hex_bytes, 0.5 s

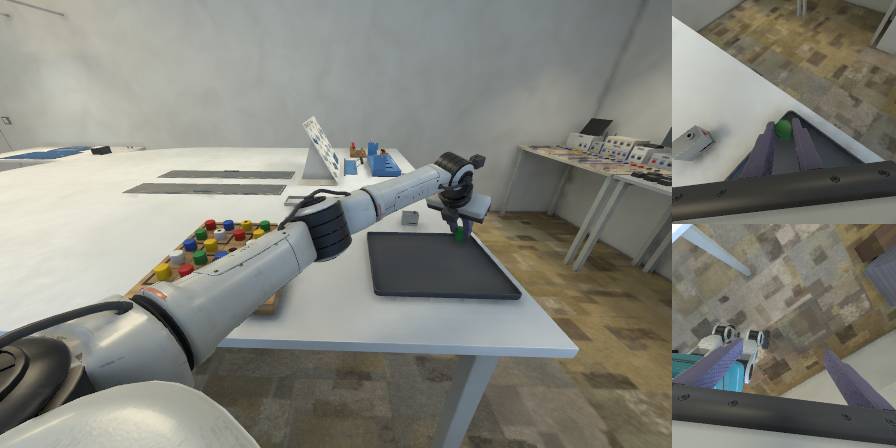R 422 100 -146, 0 100 0, 71 0 -70, 128. L 346 333 602, 45 76 46, 71 0 -70, 26. Base. Head 45 28. Camera 375, 0 46 89, 100 0 0

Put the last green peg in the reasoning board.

80080080080080080000090279E60E8138027EBDDD800800800800800
